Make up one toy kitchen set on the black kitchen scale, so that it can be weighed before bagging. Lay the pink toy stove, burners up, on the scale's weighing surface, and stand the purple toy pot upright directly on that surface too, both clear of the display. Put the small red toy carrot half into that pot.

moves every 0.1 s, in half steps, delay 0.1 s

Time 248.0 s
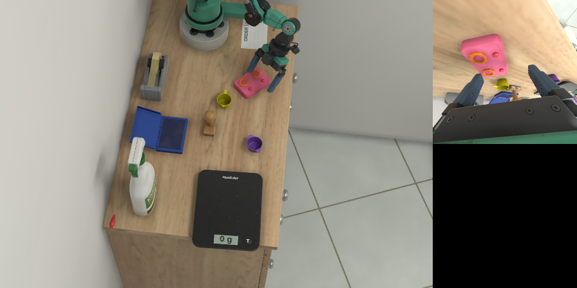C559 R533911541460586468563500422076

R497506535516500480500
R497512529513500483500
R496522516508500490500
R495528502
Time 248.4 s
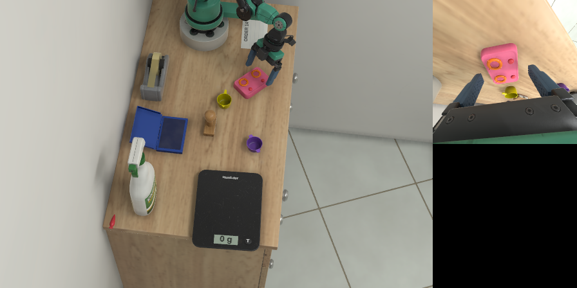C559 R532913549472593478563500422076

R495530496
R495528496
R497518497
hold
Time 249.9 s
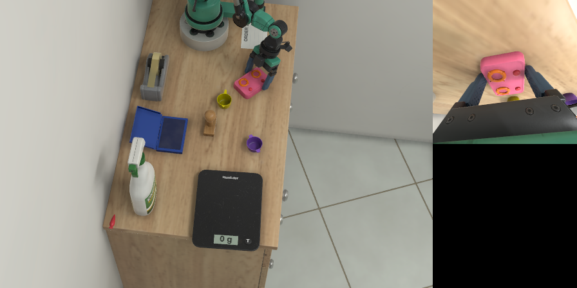C559 R531920549473594479563501422065

hold
R502486501500500500496
R504462501500498500500
R501446487503496499500
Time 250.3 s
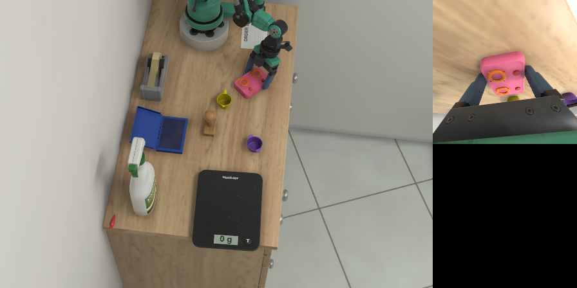C559 R531919549473594479563501422064

R491444462505498498500
R482452435508498497500
R479466417506494496500
R478478406507488494500
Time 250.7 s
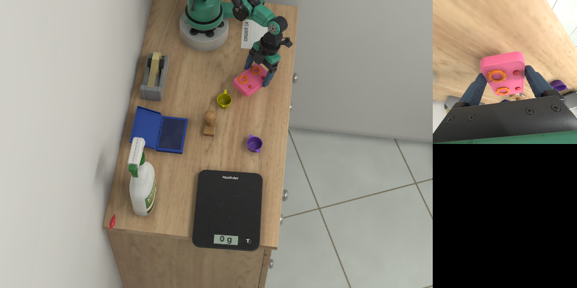C559 R529907541475595483565503424064

R481486400505482493500
R479490398502476494500
R478494401500472496500
R474498400500468496500
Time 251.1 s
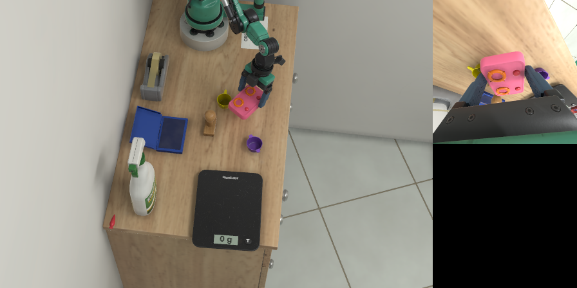C559 R525903520482597484574503432064

R470502400498466495500
R466504403495464496500
R464504405494464500500
R464506405493466502500
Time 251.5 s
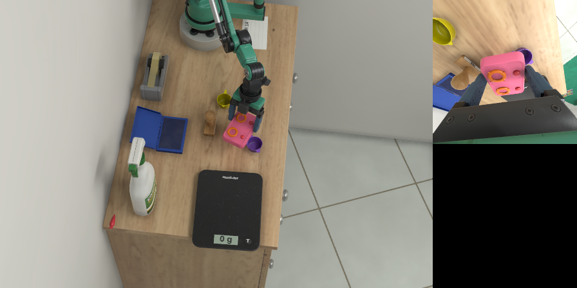C559 R519903499490597479588499453064

R462508404491466501500
R458510404490466503500
R457510406490470505500
R457510411492474505500
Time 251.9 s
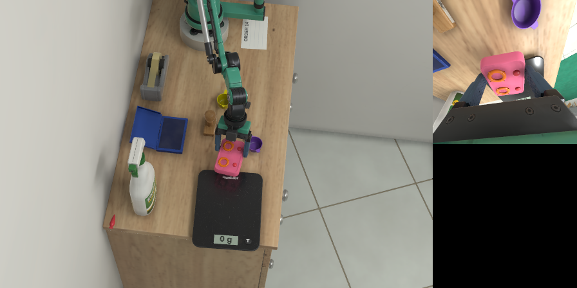C559 R511904478495596472597498477064

R461510418492480503500
R471508442495488502500
R487506473497494503500
R500504494497498501500
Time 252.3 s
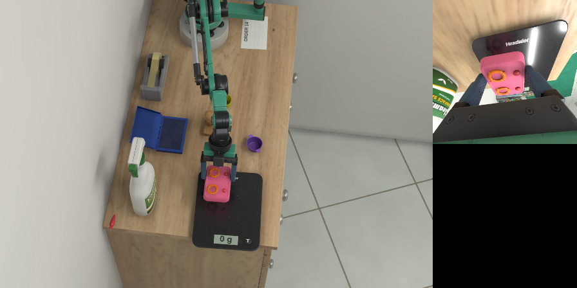C559 R502906461497594467600500491064

R503502499
hold
R500510496
R499526487
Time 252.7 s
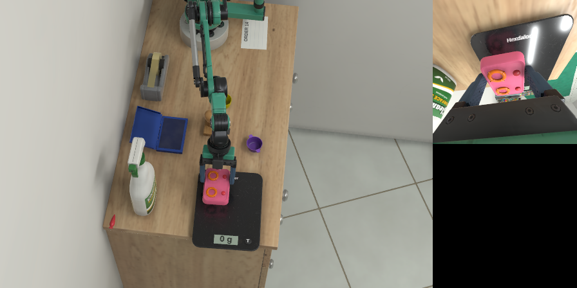C559 R502906460497594466600501492064

R498534482
R499532485
R499526491
R498520495
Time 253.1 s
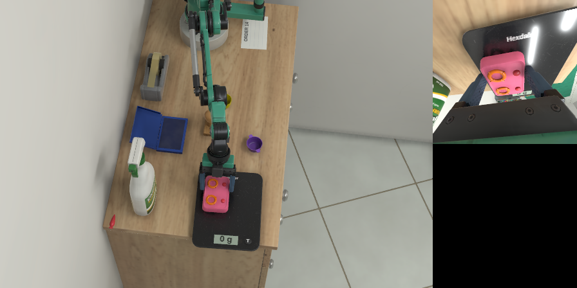C559 R502912457497594466600501492064

R499514497
hold
hold
hold
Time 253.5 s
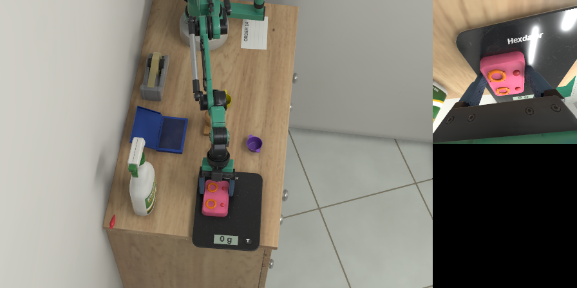C559 R502915456497594466600501492064

R500500500501500498512
hold
hold
hold
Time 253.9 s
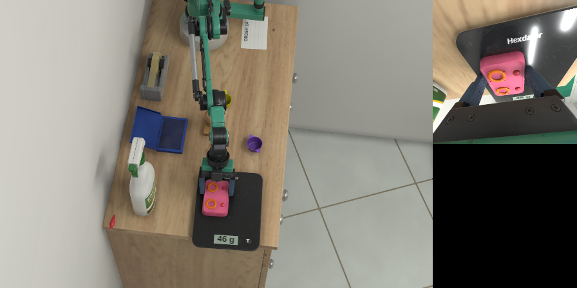C559 R502915456497594466600500492064

hold
hold
hold
hold
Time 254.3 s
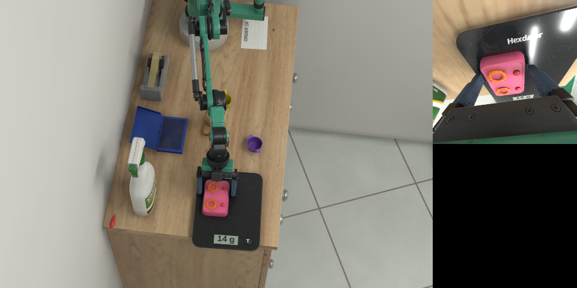C559 R502915456497594466600500492076

R501470503
R503442510499498502500
R519440522496492500500
R537450538492484499500
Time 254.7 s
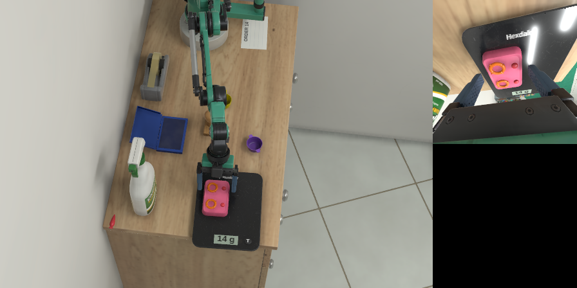C559 R502909457497594466600500492076

R550474554488478498500
R558496567484474496500
R556508573484472498500
R552514576484470498500
